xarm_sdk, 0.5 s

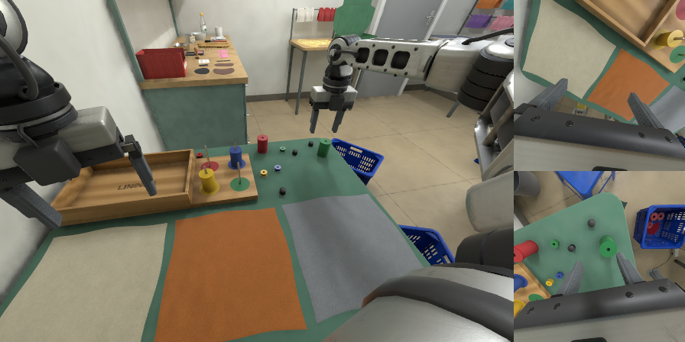R 489 -474 106, 0 0 -100, -42 -91 0, 60. L 370 70 195, 0 0 -100, 0 -100 0, 110. Base. Head -28 42. Camera 114 -39 410, 66 -35 -67, -47 -88 0
right.set_servo_cartesian([489.2, -474.3, 105.7, -179.8, -0.1, -24.7])
right.set_gripper_position(465)
left.set_servo_cartesian([369.8, 69.7, 195.0, 180.0, -0.1, -0.1])
left.set_gripper_position(850)
base.move(0.0, 0.0, 0.0)
head.move(-27.9, 42.1)

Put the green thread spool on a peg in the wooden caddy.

right.set_servo_cartesian([484.0, -494.2, 85.7, -180.1, -0.2, -24.7])
left.set_servo_cartesian([370.0, 69.8, 195.0, 180.0, -0.1, -0.1])
head.move(-27.8, 42.2)
